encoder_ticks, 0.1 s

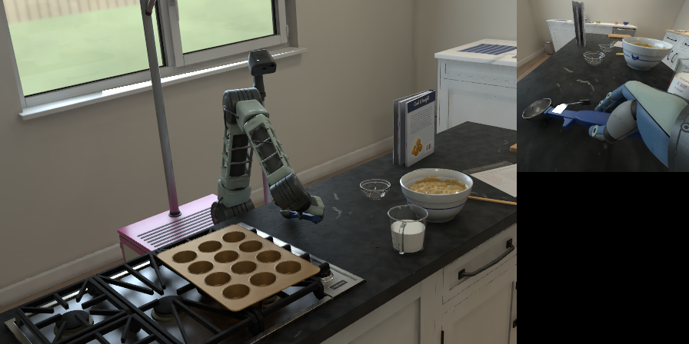R joints 7 15 -13 104 39 98 -87, 694 -97 958, -56 19 -81, 32 95 0, 21, tips 12 20 105, 18 52 106, 3 53 106, -11 51 102, -22 51 92. Camera 2001 -1278 1780, -74 57 -36, 63 77 -8
2124,2214,1897,3230,2496,3161,1057,21,12,20,105,18,52,106,3,53,106,-11,51,102,-22,51,92

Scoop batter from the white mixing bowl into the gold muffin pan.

2127,2227,1899,3213,2503,3205,1086,6,13,29,103,18,47,105,4,51,105,-11,50,101,-23,51,92
